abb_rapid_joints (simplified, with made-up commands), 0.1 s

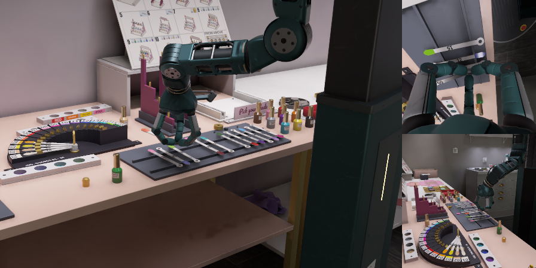R joints -19 -7 88 -41 -74 -94, 350 18 59, 1 -1 -100, -54 84 -1, 10, tips 0 -12 136, 12 7 136, -12 7 136. Torso joints 835. Base. Camera -519 1043 564, 58 -75 -33, -78 -62 4
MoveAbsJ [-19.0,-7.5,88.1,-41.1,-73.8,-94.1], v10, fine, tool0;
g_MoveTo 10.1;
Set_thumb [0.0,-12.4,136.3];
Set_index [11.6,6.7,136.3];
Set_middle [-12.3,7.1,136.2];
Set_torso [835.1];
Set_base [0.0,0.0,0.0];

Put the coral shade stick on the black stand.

MoveAbsJ [-24.4,-2.7,86.2,-40.4,-74.8,-97.1], v300, fine, tool0;
g_MoveTo 0.0;
Set_thumb [0.0,-9.8,134.7];
Set_index [8.1,4.9,133.6];
Set_middle [-8.3,4.1,133.3];
